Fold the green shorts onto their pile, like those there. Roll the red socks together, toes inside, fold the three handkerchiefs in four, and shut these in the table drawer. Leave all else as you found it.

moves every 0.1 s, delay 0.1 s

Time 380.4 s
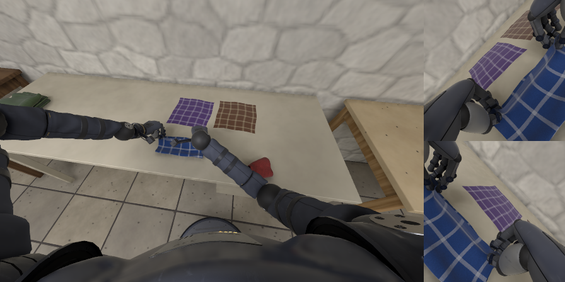C554 R479651361498599511484489598000t515542623i521553625m504553624r487549621l473550609e547623282 L432651368506599510455512411000t515458624i521445626m505447624r487452621l473450609e387547299 E495555

R501515511496500499500 L502516510496500502500
R501511507 L501511507498500502500
R501504503499500500500
L500500500
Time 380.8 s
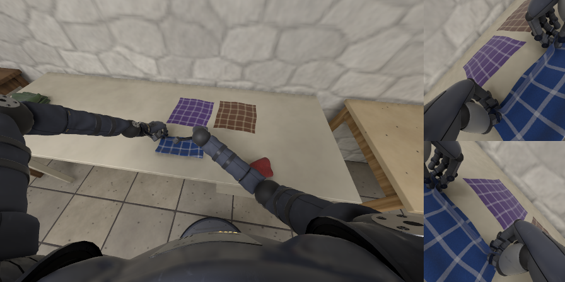C554 R480656364499600507484493598000t515542623i521553625m504553624r487549621l473550609e545622284 L432656371503600506455507411000t515458624i521445626m505447624r487452621l473450609e392549303 E495555

R500499499
hold
hold
hold
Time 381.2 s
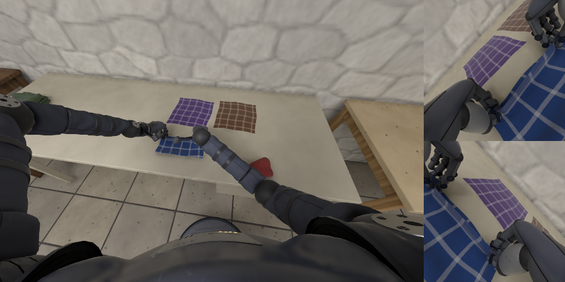C554 R480656364499600507484493598000t515542623i521553625m504553624r487549621l473550609e545622284 L433656371503600507455507411000t515458624i521445626m505447624r487452621l473450609e392549303 E495555

hold
hold
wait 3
R501501500502500501500 L500502500502500499500e499503499
R501503500505500501500 L500503501504500498500e494509495
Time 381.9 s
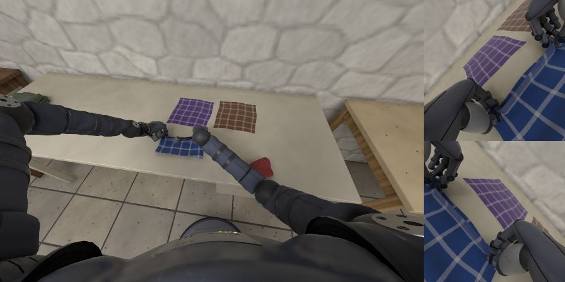C554 R480656364499600508484492598000t515542623i521553625m504553624r487549621l473550609e546622284 L432656371504600508455509411000t515458624i521445626m505447624r487452621l473450609e392550303 E495555

R500505500506500501500 L500505501505500497500
R500506500507500501500 L499505501506500497500
R500505500507500501500 L499504501506500497500
R501504500505500501500i499493498 L500504501505500497500
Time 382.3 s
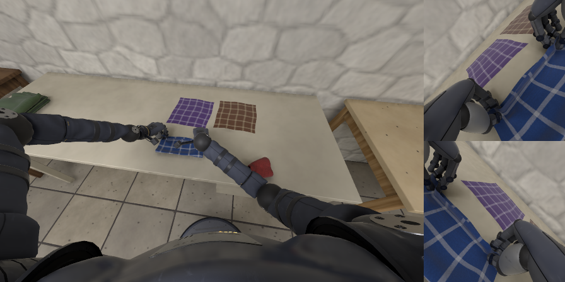C554 R480658364497599517484483597000t515542623i521553625m504553624r487549621l473550609e547623282 L433657372508599515455517412000t515458624i521445626m505447625r487452621l473450609e388555300 E495555

R501502501503500501500t501505498i499495498m501500500r500502501l500502500 L500502501504500498500t501495498i500506498m500501500r500498500l500498501
R500501503502500500500t500498500i500501499m500504500r500507501l499507500 L500501502t500502500i500501499m499498500r500493500l500494501
R500500503502500500500t500493501i500505500m500506501r500511500l500509500 L501501503502500500500t500507500i500496499m499495500r501493500l500491500
R500499503503500501500t500492501i500506500m500506501r501507499l500508500 L501500503502500499500t500507501r500492500
